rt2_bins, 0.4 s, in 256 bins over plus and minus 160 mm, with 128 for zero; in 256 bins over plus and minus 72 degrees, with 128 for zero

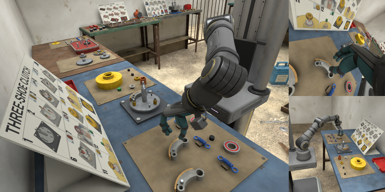R 512 233 58, -2 6 -100, 33 -94 -6, 26, tips 12 20 104, 20 59 105, 5 59 106. Base. Camera 731 495 405, -39 -75 -54, -86 51 -8

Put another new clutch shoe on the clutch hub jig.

0 128 129 126 128 129 129 172 128 128 128 128 128 128 128 128 128 128 128 128
